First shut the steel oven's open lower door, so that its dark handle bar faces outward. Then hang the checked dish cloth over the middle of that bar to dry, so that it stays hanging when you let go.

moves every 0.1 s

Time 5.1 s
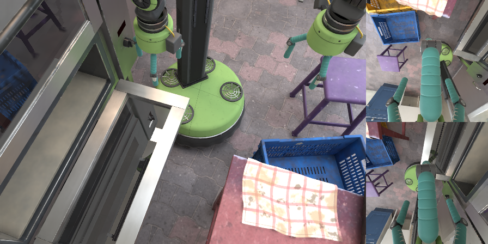C564 R486645366500600500410500456102e425574398 L578639359500600500410500457102e617586417

R500500500500500500460
R500499493497501504460
R501496483493502509460
R503494474489503515460
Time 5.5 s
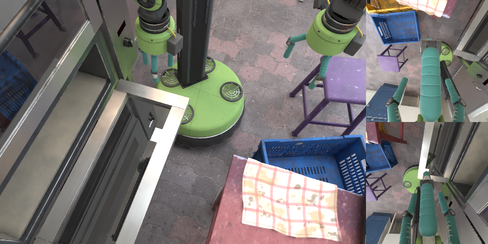C564 R485645363494600496409493458053e427570396 L577639359500600500410500457102e617586417

R505493470487503517460
R507493468486503518460
R506493468486503518479
R505493468486503517500
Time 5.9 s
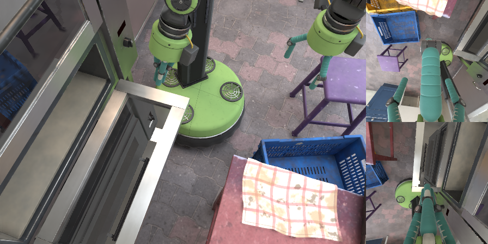C564 R487643352472594481412467465002e444554386 L578639359500600500410500457102e617586417

R504493469486503517500e551483477
R504492469485503518500e546495477
R505492469485503518500e543504477
R505492468485504518500e540509478
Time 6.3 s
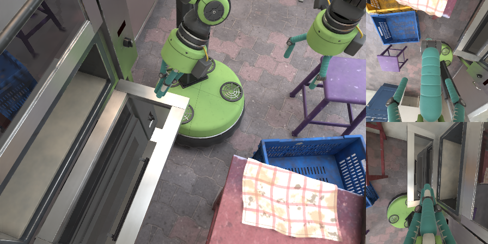C564 R488640342452582468421444476002e461551378 L578639359500600500410500457102e617586417

R504492468486504518500e539512480
R504492468486503518500e538515481
R504492469486503518500e538517483
R505491470486503518500e533523483
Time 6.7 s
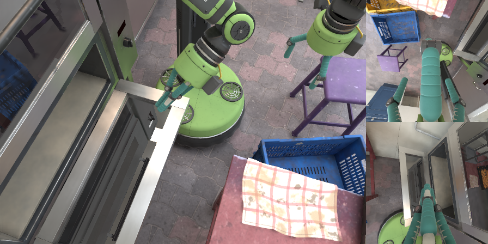C564 R490637331435564458434426489002e474555371 L578639359500600500410500457102e617586417

R505492471487503517500e525529484
R504494478490502513500e515528487
R502497488494501508500e507518493
R500498496497500503500
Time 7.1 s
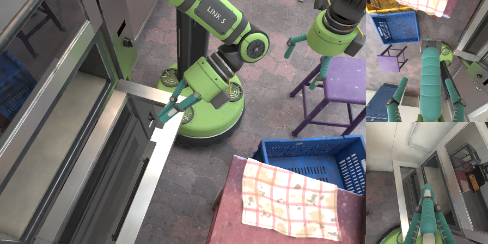C564 R491635324426549454445417499002e480564367 L578639359500600500410500457102e617586417

hold
hold
R500500500
hold
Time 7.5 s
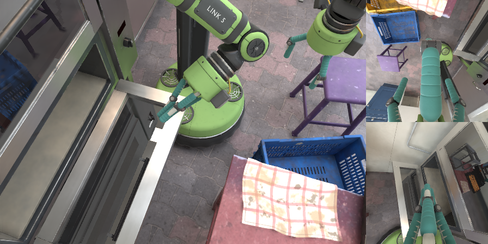C564 R491635324426549454445417500002e480564367 L578639359500600500410500457102e617586417

R500503499 L500503499
R500507500e500507500 L500507500e500506500
R500512500e500512500 L500512500e500512500
R500517500e500518500 L500517500e500518500
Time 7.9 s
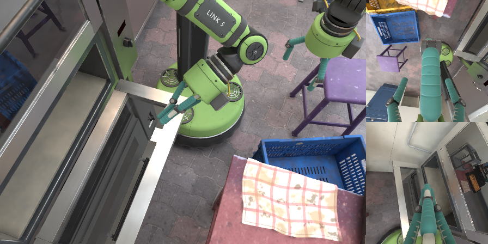C564 R491638324426549454445417500002e480566367 L578641359500600500410500457102e617588417

R500522500e500522500 L500521500e500522500
R500527500e500526500 L500527500e500526500
R500532500e501530499 L500532500e500530500
R500533500e502530499 L500533500e500530500
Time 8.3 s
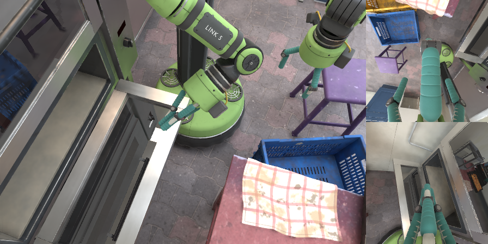C564 R491647324426549454445417500002e480575367 L578651359500600500410500457102e617596417

R500532500e502530499 L500532500e500530500
R500529500e501528500 L500529500e500528500
R500527500e499528500 L500527500e500528500
R500526500e499527500 L500527500e500527500
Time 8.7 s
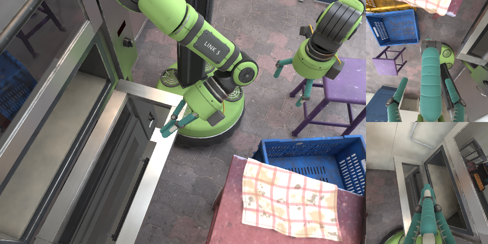C564 R491657324426549454445417500002e481584366 L578661359500600500410500457102e617606417

R500525500e499526500 L500526500e500526500
R500527500e500526500 L500527500e500527500
R500526500e500526500 L500526500e500526500
R500526500e500526500 L500525500e500526500
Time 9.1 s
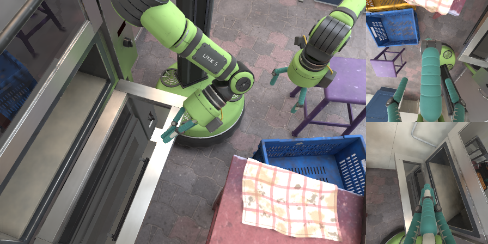C564 R491666324426549454445417500002e481594366 L578670359500600500410500457102e617615417

R500526500e500526500 L500526500e500526500
R500526500e500526500 L500526500e500526500
R500525500e500526500 L500526500e500526500
R500525500e500525500 L500525500e500525500
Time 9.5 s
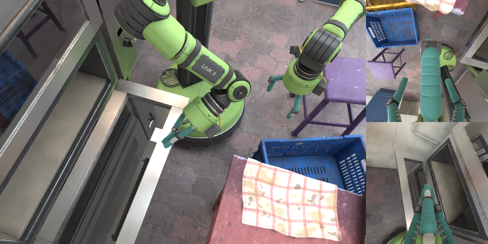C564 R491675324426549454445417500002e481602366 L577679359500600500410500457102e617624417

R500524500e500525500 L500524500e500524500
R500525500e500525500 L500525500e500525500
R500525500e500525500 L500525500e500525500
R500524500e500525500 L500524500e500525500
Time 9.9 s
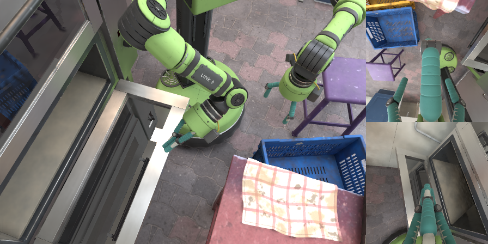C564 R491683324426549454445417500002e481611366 L577687359500600500410500457102e617632417

R500525500e500525500 L500524500e500525500
R500525500e500525500 L500525500e500525500
R500525500e500525500 L500525500e500525500
R500525500e500525500 L500526500e500525500
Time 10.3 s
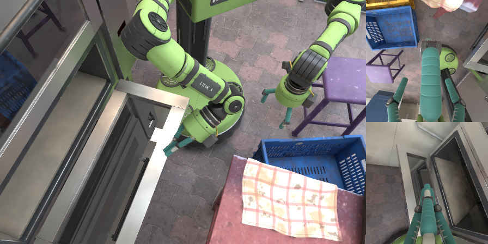C564 R491692324426549454445417500002e481619366 L577695359500600500410500457102e617641417

R500525500e500525500 L500525500e500525500
R500524500e500525500 L500524500e500525500
R500525500e500525500 L500524500e500525500
R500524500e500525500 L500525500e500525500
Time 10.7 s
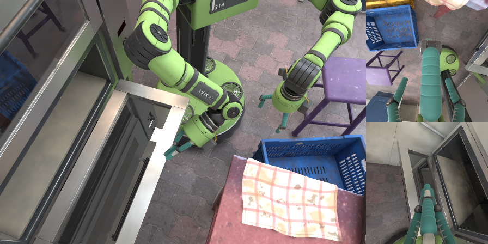C564 R491700324426549454445417500002e481628366 L578704359500600500410500457102e617649417

R500523500e499524501 L500523500e500524500
R500519500e498522501 L500519500e500522500
R500514500e498516501 L500513500e500516500
R500508500 L500508500
